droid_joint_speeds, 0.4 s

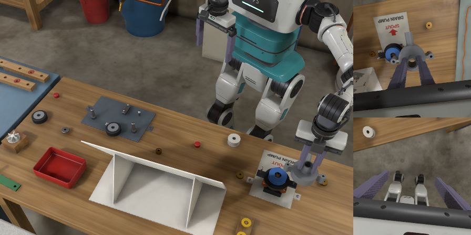R joints 113 13 -86 96 -67 96 -94, 373 7 1093, 0 0 -100, 0 -100 0, 128. L joints 83 55 -55 56 70 -111 18, 523 520 1022, 0 -1 -100, -37 93 -1, 27. Torso joints 366. Base. Camera 1294 717 2002, -48 -47 -74, -70 71 1

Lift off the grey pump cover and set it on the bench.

[0.00, 0.00, 0.00, 0.00, 0.00, 0.00, 0.00, 0.00, 0.03, 0.19, 0.01, -0.44, -0.14, 0.12, -0.62, 0.86, 0.000, 0.000, 0.000, 0.000]
